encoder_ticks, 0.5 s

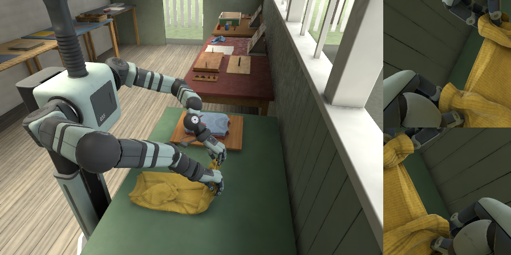R joints 107 31 48 105 23 32 -50, 567 -105 932, 20 0 -98, 91 38 18, 0, tips 13 31 105, 18 44 106, 3 41 107, -11 38 103. L joints 64 29 109 100 51 52 -75, 560 35 931, 20 -1 -98, -91 37 -19, 0, tips 13 -29 105, 18 -43 106, 3 -40 106, -10 -38 103. Torso joints 786. Base. Camera 621 -679 1610, -19 80 -58, 98 22 -2
3263,2396,2592,3245,2305,2407,1474,0,13,31,105,18,44,106,3,41,107,-11,38,103,2777,2374,3287,3184,2628,2635,1193,0,13,-29,105,18,-43,106,3,-40,106,-10,-38,103,786,0,0,2048

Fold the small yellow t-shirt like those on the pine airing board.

3292,2449,2572,3441,2287,2620,1479,0,19,69,82,15,21,93,5,27,98,-11,38,103,2734,2420,3282,3389,2649,2806,1272,0,18,-66,83,15,-20,93,5,-27,98,-10,-38,102,785,0,0,2048
